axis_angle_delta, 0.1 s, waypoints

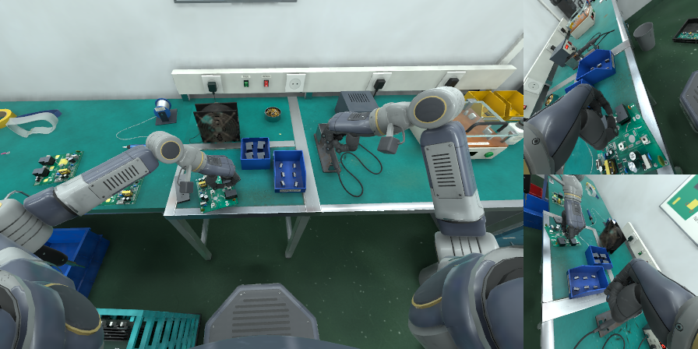R 476 -203 192, 8 11 -99, 64 76 14, 0, tips 21 44 80, 17 46 124, 6 43 74, -10 40 66, -22 39 60. L 460 97 48, 0 1 -100, -27 96 0, 0, tips 18 -35 106, 19 -55 108, 6 -45 64, -10 -43 57, -22 -42 52. Base. Head -2 54. Camera 106 -3 605, 58 -2 -81, -4 -100 0

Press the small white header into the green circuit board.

right position: 0.0 0.0 0.0; rotation: 0.05 -0.06 1.00 0.2; thumb: 0.0 0.0 0.0; index: -0.1 0.2 0.0; middle: 0.0 0.0 0.1; ring: 0.0 0.0 0.1; little: 0.0 0.0 0.1
left position: 0.0 0.0 0.1; rotation: -0.04 -0.08 1.00 0.9; gripper: 0.0; thumb: 0.1 -0.4 -0.2; index: 0.1 0.4 -0.2; middle: 0.0 0.0 0.0; ring: 0.0 0.0 0.0; little: 0.1 0.1 0.0
base: 0.0 0.0 0.0
head: 0.3 -0.1
